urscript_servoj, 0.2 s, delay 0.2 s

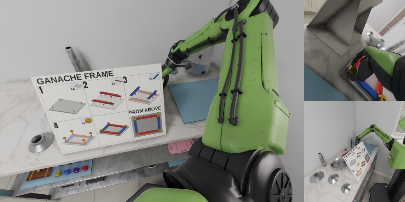R joints -45 127 82 53 69, 477 -392 40, 0 0 -100, 31 95 0, 17, tips 6 25 125, 24 69 126, 7 44 71, -10 42 64. Torso joints 599. Base. Head -38 48. Camera 112 -49 492, 53 -41 -74, -62 -79 0
servoj([-0.7926, 2.2146, 1.4358, 0.9302, 1.2128])
rq_move(209)
set_thumb([0.006, 0.025, 0.125])
set_index([0.024, 0.069, 0.126])
set_middle([0.007, 0.044, 0.071])
set_ring([-0.010, 0.042, 0.064])
set_torso([0.599])
set_base([0.000, 0.000, 0.0000])
set_head([-0.6627, 0.8394])

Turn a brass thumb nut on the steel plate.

rq_move(253)
set_thumb([0.006, 0.042, 0.124])
set_index([0.026, 0.052, 0.123])
set_middle([0.007, 0.044, 0.070])
set_base([0.000, 0.000, -0.0001])
